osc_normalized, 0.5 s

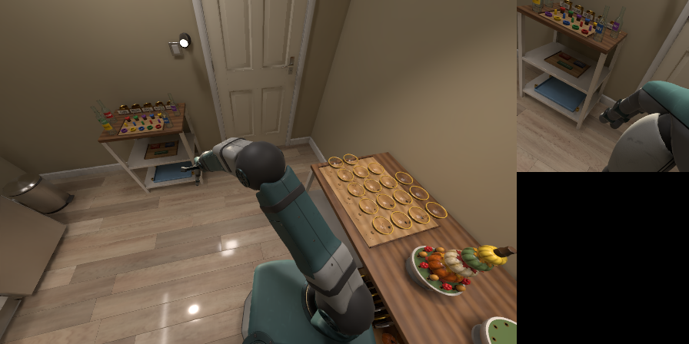R 512 534 199, -13 35 -93, 94 35 0, 91, tips 15 -7 124, 21 96 127, 4 101 125. Base. Camera 16 181 858, 63 6 -77, 10 -99 0

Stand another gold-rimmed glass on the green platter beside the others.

[0.007, -0.003, 0.005, -0.003, -0.002, -0.003, -0.89, 0.000, 0.000, 0.000, 0.000, 0.000, 0.000, 0.000, 0.000, 0.000, 0.000, 0.000, -0.441]
